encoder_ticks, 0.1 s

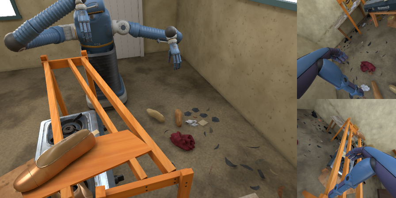R joints 130 29 -59 120 77 -116 82, 632 -28 910, 0 0 -100, 100 0 0, 116, tips 15 -27 139, 23 111 142, 6 111 142, -11 111 137. L joints 44 74 4 122 66 -83 32, 672 531 650, -1 0 -100, -100 -3 1, 109, tips 15 21 141, 23 -103 142, 6 -103 142, -11 -104 137. Torso joints 13. Camera 1880 34 1290, -78 20 -60, 26 97 -2
3527,2377,1379,3414,2919,730,2976,116,15,-27,139,23,111,142,6,111,142,-11,111,137,2549,2889,2094,3438,2798,1108,2409,109,15,21,141,23,-103,142,6,-103,142,-11,-104,137,13

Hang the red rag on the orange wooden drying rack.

3526,2377,1378,3414,2919,731,2976,116,15,-27,139,23,111,142,6,111,142,-11,111,137,2543,2860,2047,3421,2732,1141,2425,92,15,12,144,23,-93,142,6,-93,142,-10,-94,137,13
